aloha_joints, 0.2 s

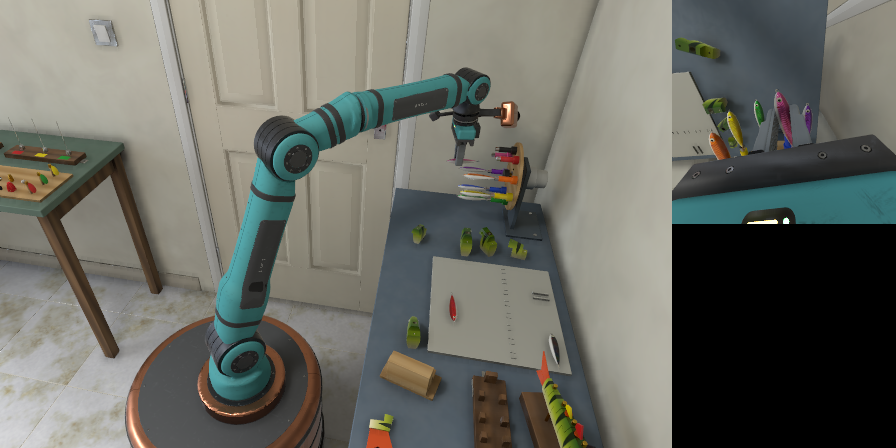R joints -44 15 76 0 87 34, 605 521 192, 2 1 -100, -17 99 1, 17. Base. Camera 518 -733 875, -18 77 -61, 97 22 0
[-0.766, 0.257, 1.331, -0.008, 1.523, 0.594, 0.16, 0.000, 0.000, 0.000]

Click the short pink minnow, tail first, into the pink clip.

[-0.782, 0.349, 1.183, -0.009, 1.600, 0.742, 0.00, 0.000, 0.000, 0.000]
